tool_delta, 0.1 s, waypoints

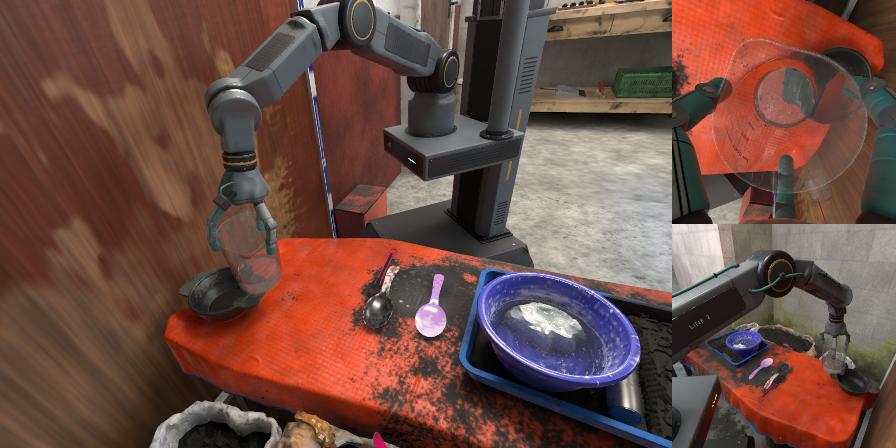R -220 354 523, -12 98 -14, -80 -1 60, 112, tips 0 -60 147, 56 35 147, -56 35 147. Camera 1024, -7 54 84, 99 12 0

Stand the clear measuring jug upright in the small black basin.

R526569507505507522485t502516500i456480495m536489497
